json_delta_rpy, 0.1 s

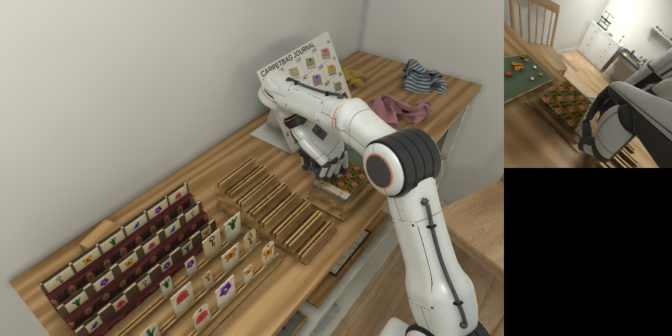R 514 -269 887, 2 -2 -100, -98 -20 -1, 3, tips 24 49 155, 26 83 157, 9 63 93, -14 60 82, -31 58 75. Base. Camera 92 474 1634, 52 -56 -65, -75 -66 -3

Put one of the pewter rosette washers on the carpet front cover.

{"arm": {"position": {"x": -1.0, "y": 3.9, "z": -2.0}, "rotation": {"roll": 0.3, "pitch": 0.1, "yaw": -0.3}, "grip": 0.00}}
